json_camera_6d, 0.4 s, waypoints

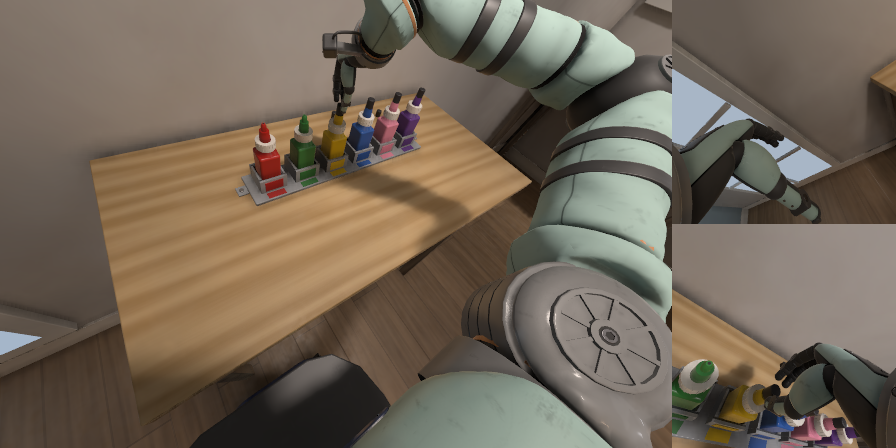R 11 -240 454, -17 54 83, -22 -84 50, 23, tips 12 21 105, 18 57 105, 3 57 106. L -500 57 6, -17 54 83, 75 61 -24, 81, tips 13 10 103, 18 -89 104, 3 -90 105. Base. Camera 406, 17 -54 -83
{"right": {"position": [0.011, -0.240, 0.454], "rotation": [-0.961, 0.096, -0.259, -0.218, -0.837, 0.502], "gripper": 0.023, "thumb": [0.012, 0.021, 0.105], "index": [0.018, 0.057, 0.105], "middle": [0.003, 0.057, 0.106]}, "left": {"position": [-0.500, 0.057, 0.006], "rotation": [0.634, -0.583, 0.509, 0.755, 0.610, -0.241], "gripper": 0.081, "thumb": [0.013, 0.010, 0.103], "index": [0.018, -0.089, 0.104], "middle": [0.003, -0.090, 0.105]}, "base": [0.000, 0.000, 0.000]}

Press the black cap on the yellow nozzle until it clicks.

{"right": {"position": [0.011, -0.254, 0.447], "rotation": [-0.961, 0.094, -0.261, -0.217, -0.840, 0.498], "gripper": 0.023, "thumb": [0.013, 0.021, 0.105], "index": [0.018, 0.057, 0.105], "middle": [0.003, 0.057, 0.106]}, "left": {"position": [-0.500, 0.057, 0.006], "rotation": [0.634, -0.583, 0.508, 0.755, 0.610, -0.241], "gripper": 0.081, "thumb": [0.013, 0.010, 0.103], "index": [0.018, -0.089, 0.104], "middle": [0.003, -0.090, 0.105]}, "base": [0.000, 0.000, 0.000]}
